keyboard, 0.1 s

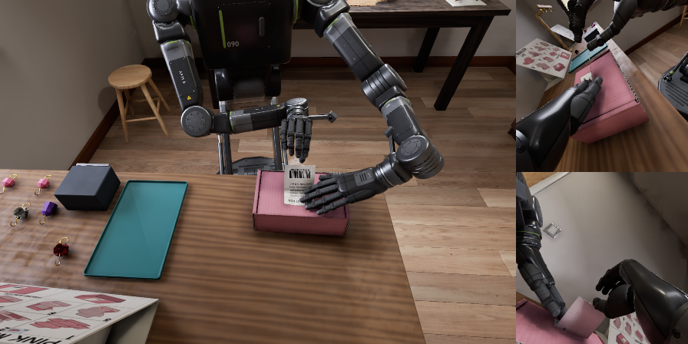R 90 506 516, -10 34 -93, -4 -94 -34, 12, tips 15 33 124, 21 60 125, 4 61 125, -12 61 122, -28 63 109. L 193 621 457, -11 99 7, 99 11 3, 29, tips 56 -104 75, 27 -142 98, 4 -154 101, -18 -145 98, -40 -123 85. Base. Camera 1454, -3 74 67, 100 4 0

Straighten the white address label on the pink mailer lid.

L> x15 middle -1 1 1
